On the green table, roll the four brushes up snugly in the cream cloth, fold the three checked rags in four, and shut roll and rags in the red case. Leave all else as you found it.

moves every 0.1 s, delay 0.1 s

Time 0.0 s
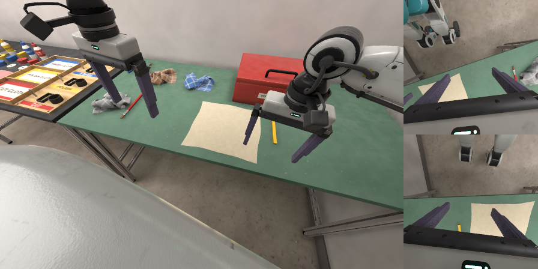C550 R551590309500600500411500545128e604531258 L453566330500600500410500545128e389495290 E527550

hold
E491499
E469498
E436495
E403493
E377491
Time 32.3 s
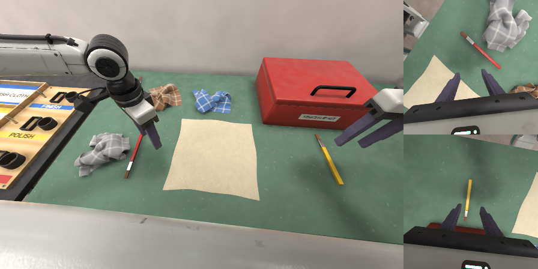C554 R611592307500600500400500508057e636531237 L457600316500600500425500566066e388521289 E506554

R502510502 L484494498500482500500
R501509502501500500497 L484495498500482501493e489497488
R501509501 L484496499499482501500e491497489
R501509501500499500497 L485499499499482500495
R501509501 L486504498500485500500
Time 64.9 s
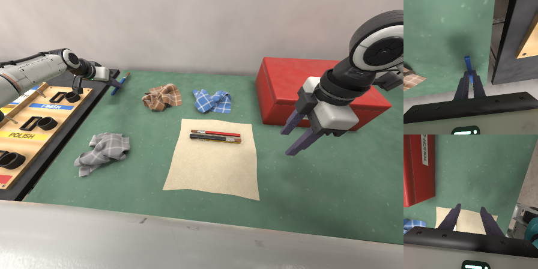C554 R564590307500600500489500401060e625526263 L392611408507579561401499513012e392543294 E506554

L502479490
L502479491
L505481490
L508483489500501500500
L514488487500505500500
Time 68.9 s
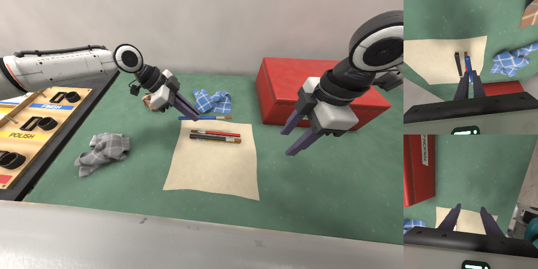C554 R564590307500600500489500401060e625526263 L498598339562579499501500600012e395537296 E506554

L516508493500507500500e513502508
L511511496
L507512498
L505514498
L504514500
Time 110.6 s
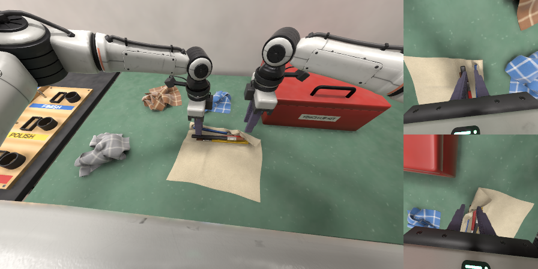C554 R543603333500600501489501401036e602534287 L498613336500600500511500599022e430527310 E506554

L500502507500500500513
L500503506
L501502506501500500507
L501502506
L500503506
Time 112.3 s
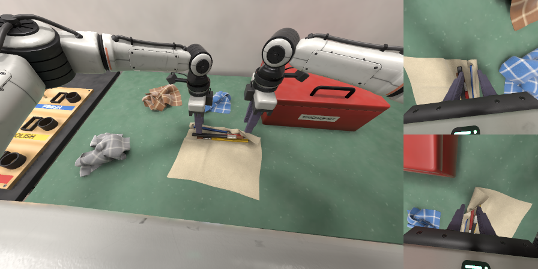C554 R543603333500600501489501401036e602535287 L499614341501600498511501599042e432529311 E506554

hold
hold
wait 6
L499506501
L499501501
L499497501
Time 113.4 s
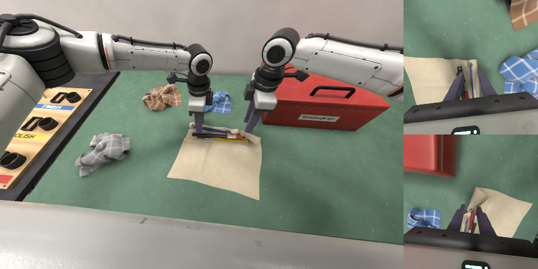C554 R543603333500600501489501401036e602534287 L498614341501600499511501599042e432528310 E506554

L499492501502500500497
L500488502501500500496
L500488503
L501489503500500500497
L500490503
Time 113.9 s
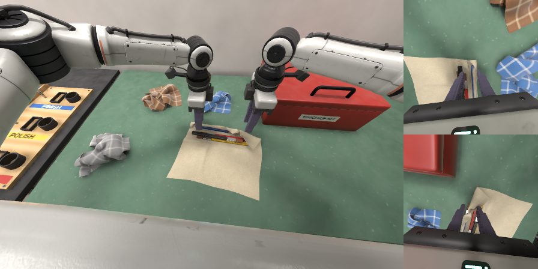C554 R543603333500600501489501401036e602534287 L498609342500600500511500599035e431526310 E506554

L500493502
hold
hold
hold
L495502501499500495503
L491503502499500489505
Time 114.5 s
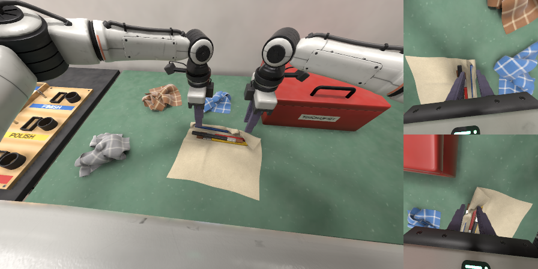C554 R543603333500600501489501401036e602534287 L498606342501600500511500599035e432525310 E506554

L488503502499500487500
L489502502498500487507
L490502502498500486500
L489502501498500486503e468511489
L488501502498500487500e471509488
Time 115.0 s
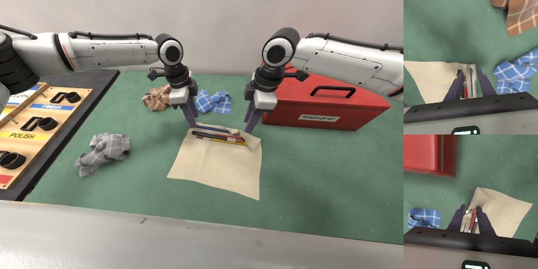C554 R543603333500600501489501401036e602534287 L493608343523597498511500599042e413531306 E506554

Re500497500 L489501502498500487503
L490502501498500487500
L489502501498500487500
L489502502498500487500
L489500502499500488500
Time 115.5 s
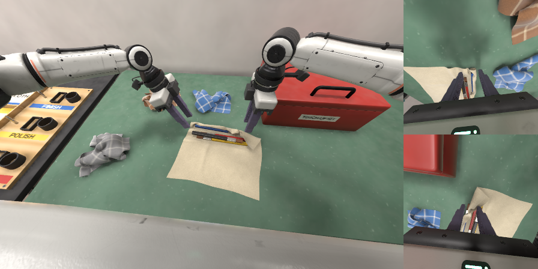C554 R543603333500600501489501401036e602534287 L487608344547588494511500599048e399537299 E506554

L493500501499500492500
L498500500500500497503
hold
hold
hold
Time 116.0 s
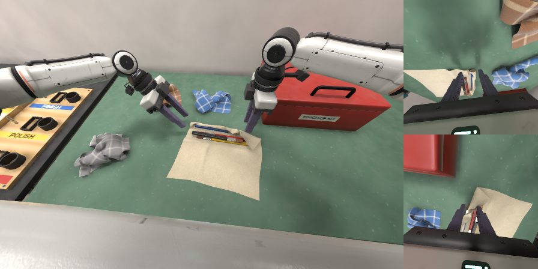C554 R543603333500600501489501401036e602534287 L484608345557582494511500599048e394541295 E506554

hold
hold
R492500492500501500513 L502501500500500506500
R484500483500502500525 L504502501501500511497
R482500480500502500500 L505501501502500513500
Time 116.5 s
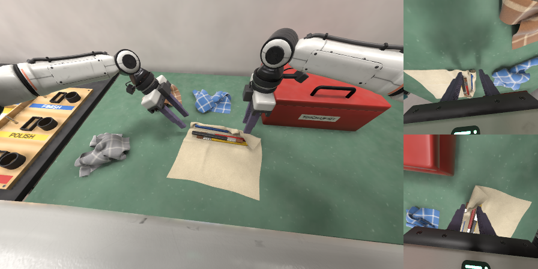C554 R540603331500600501488501401036e602534287 L484609345552585494511500599051e395540296 E506554

R482500480499503500531 L504501500501500514500
R481500480499503500500 L503501501501500514497
R482500480499502500512 L503501501502500513500
R482500480500502500500 L504500501502500513500
R481500480500502501513 L504500501502500513497
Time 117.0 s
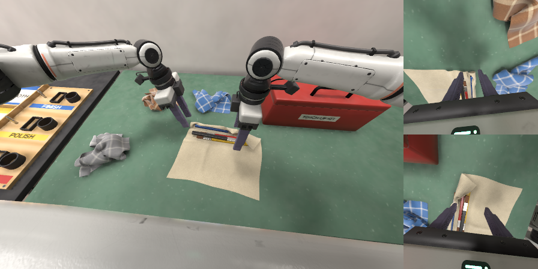C554 R530603320501600500483500401085e599534289 L486609345529596496511500599045e406534303 E506554

R481500480499502501500e491497505 L504501501501500514500e528487510
R482501481499502500512 L504500501501500514500e530486509
R483502482500503500500 L504500500502500513500
R484503484500503500505 L503500500502500512500
R487505488 L502502500501500508500
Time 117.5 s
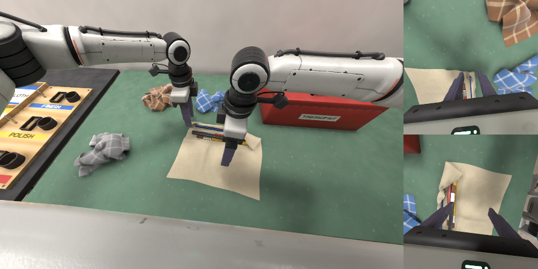C554 R520603309500600500479500402115e594533292 L489609345504600499511500599042e421527308 E506554

R490508491499500501504 L501506500
R493511494499501501500 L501509500
R494513496500501500505 L501508500
R495513496 L501507500
R494513496500501500504 L500507500
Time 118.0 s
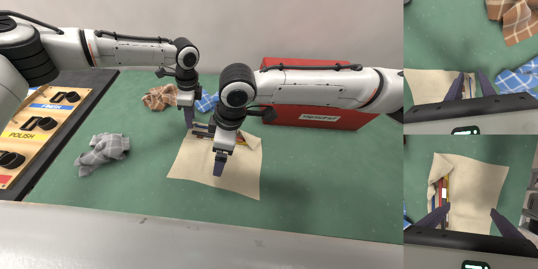C554 R516608305500600500477500403124e590536293 L489612346500600500511500599042e426527309 E506554

R494513497 L500508500
R495512497 L501508500
R497507498
L500501500
hold
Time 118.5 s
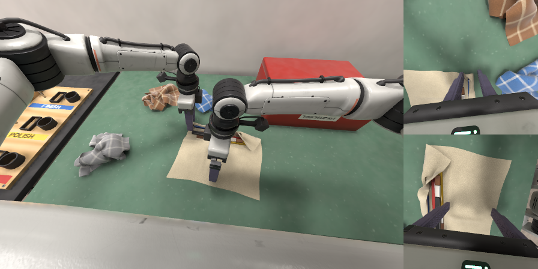C554 R513614304500600500476500403128e588540294 L489615346500600500511500599042e426530310 E506554

hold
hold
R500501500 L500500500500500500497
R500503500 L500500500500500500496
R500504500
R500503500 L500500500500500500497
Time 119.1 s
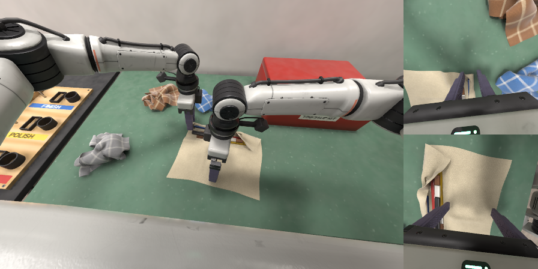C554 R513614304500600500476500403128e588540294 L489615346500600500511500599038e426529310 E506554

R500503500
R500504500 L500500500500500500497
R500504500
R500503500 L500500500500500500497
R500503500500501500500
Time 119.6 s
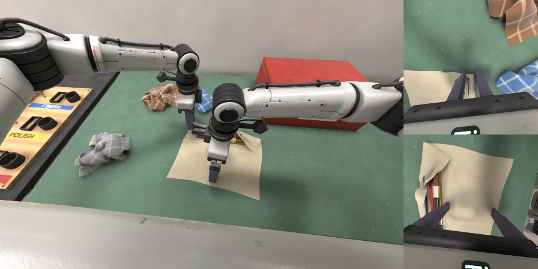C554 R513616304500600500476500403128e588541294 L489615346500600500511500599028e426529310 E506554

R500504499 L500500500500500500497
hold
L500500500500500500497
hold
L500500500500500500497
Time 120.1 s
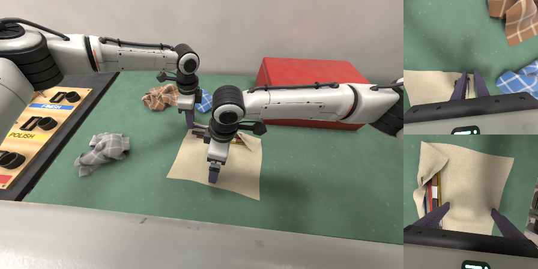C554 R513617303500600500475500403128e587542294 L489615346500600500511500599023e426529310 E506554

hold
L500500500500500500497
hold
L500500500500500500497
hold
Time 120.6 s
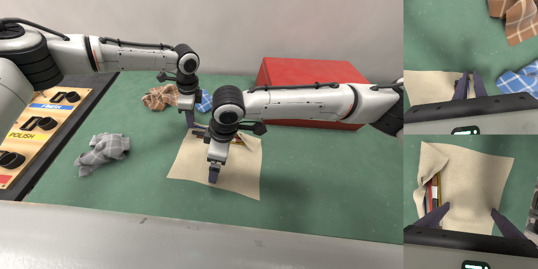C554 R513617303500600500475500403128e587542294 L489615346500600500511500599014e426529310 E506554

L500499500500500500497
L500496501
L501492501500500500497
L501490502
L500489502
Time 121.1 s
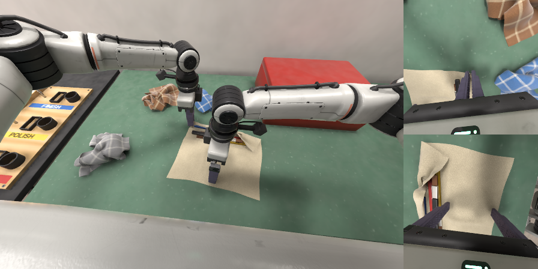C554 R513617303500600500475500403128e587542294 L489613346500600500511500599007e426529309 E506554

L500489502
L500490502
L500490502e500492499
L500489502
L500493502
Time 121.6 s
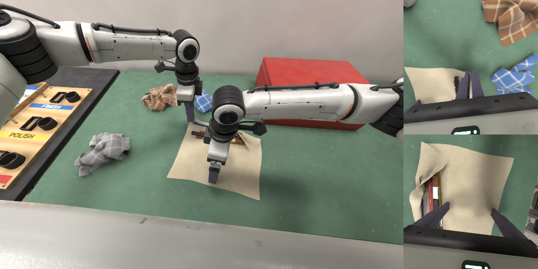C554 R513617303500600500475500403128e587542294 L489607347500600500511500599007e426526309 E506554

L500498501
hold
hold
hold
hold
